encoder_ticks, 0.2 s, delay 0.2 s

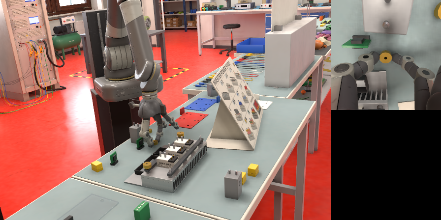R joints 4 22 4 137 -12 24 -123, 417 0 24, 0 -1 -100, -54 84 -1, 25, tips 0 -25 176, 30 122 160, 0 22 178, -30 124 157. Torso joints 723. Base. Camera 1642 -448 606, -87 36 -34, 41 91 -8
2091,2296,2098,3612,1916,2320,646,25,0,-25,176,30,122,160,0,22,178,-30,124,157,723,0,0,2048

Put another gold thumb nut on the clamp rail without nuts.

2097,2300,2103,3611,1920,2321,640,7,0,-11,171,30,114,166,0,0,170,-30,117,163,723,0,0,2048
